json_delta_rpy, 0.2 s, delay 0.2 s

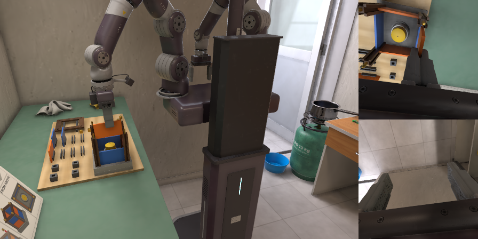R 343 -62 213, 0 0 -100, 0 100 0, 94. L -58 456 204, 0 -4 -100, -100 0 0, 4. Base. Camera -858 496 563, 86 -31 -41, -34 -94 1

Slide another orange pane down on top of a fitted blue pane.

{"left": {"grip": 0.00}}
